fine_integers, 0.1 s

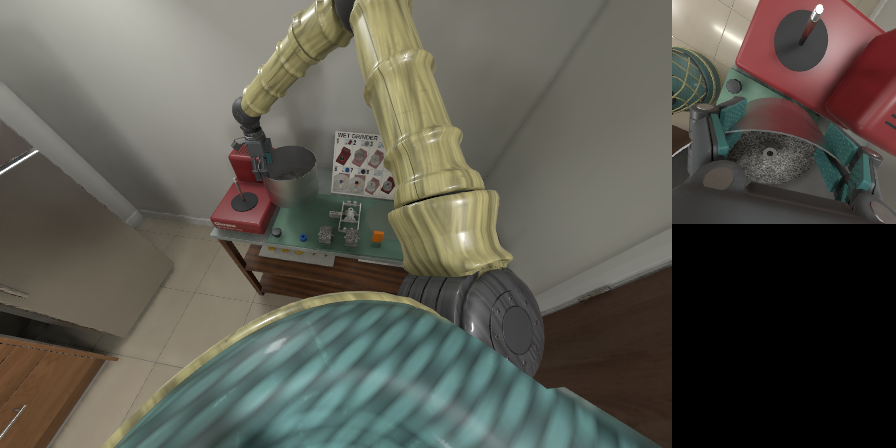R 849 -290 261, 0 0 -100, 81 -58 0, 96. Base. Head -39 52. Camera 111 -50 839, 47 -39 -79, -64 -77 0
84886,-28953,26133,27899,14388,8,9624,0,0,0,-6891,9098

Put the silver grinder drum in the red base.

85581,-27639,31563,27699,14153,-435,11161,0,0,-2,-6885,9097
